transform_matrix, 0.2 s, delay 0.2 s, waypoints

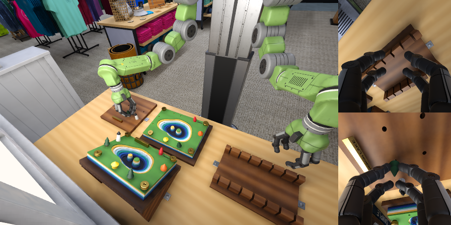R 536 -315 50, 5 17 -98, -97 25 0, 11, tips 19 -13 146, 18 14 147, -18 8 145, -18 -10 144. L 475 390 131, 0 -1 -100, 67 74 0, 34, tips 18 25 147, 18 -25 147, -18 -24 146, -18 24 146. Base. Camera 873 235 622, -55 -44 -71, -54 83 -10
right matrix: -0.245 -0.968 0.045 0.536 -0.954 0.249 0.168 -0.315 -0.174 -0.002 -0.985 0.050; gripper: 0.011; thumb: 0.019 -0.013 0.146; index: 0.018 0.014 0.147; middle: -0.018 0.008 0.145; ring: -0.018 -0.010 0.144
left matrix: -0.742 0.671 -0.001 0.475 0.671 0.742 -0.006 0.390 -0.003 -0.005 -1.000 0.131; gripper: 0.034; thumb: 0.018 0.025 0.147; index: 0.018 -0.025 0.147; middle: -0.018 -0.024 0.146; ring: -0.018 0.024 0.146
base: 0.000 0.000 0.000

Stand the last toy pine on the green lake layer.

right matrix: -0.254 -0.966 0.046 0.536 -0.952 0.258 0.168 -0.315 -0.174 -0.001 -0.985 0.047; gripper: 0.000; thumb: 0.019 -0.009 0.145; index: 0.018 0.009 0.145; middle: -0.018 0.008 0.144; ring: -0.018 -0.010 0.145
left matrix: -0.734 0.679 -0.005 0.475 0.679 0.734 -0.007 0.389 -0.002 -0.009 -1.000 0.131; gripper: 0.033; thumb: 0.019 0.025 0.146; index: 0.018 -0.024 0.147
